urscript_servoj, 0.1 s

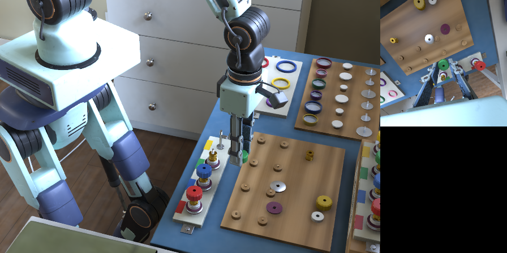R joints -5 29 3 114 -3 36 -1, 475 61 106, 2 0 -100, 19 -98 0, 31. Torso joints 373. Base. Camera 949 -699 873, -49 61 -62, 78 63 0
servoj([-0.0916, 0.5119, 0.0537, 1.9848, -0.0459, 0.6277, -0.0144])
rq_move(198)
set_torso([0.373])
set_base([0.000, 0.000, 0.0000])

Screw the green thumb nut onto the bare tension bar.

servoj([-0.0892, 0.4418, 0.0811, 2.1291, -0.0586, 0.5664, -0.0649])
rq_move(220)
